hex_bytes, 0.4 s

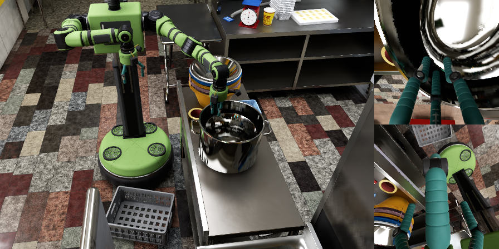R -270 907 1363, 0 100 0, -99 0 -12, 102. L 150 1024 1243, -2 100 3, 55 4 -83, 26. Camera 1999, 0 67 75, 100 -1 0

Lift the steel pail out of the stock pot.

800800800800800800000801801832800800800BD8
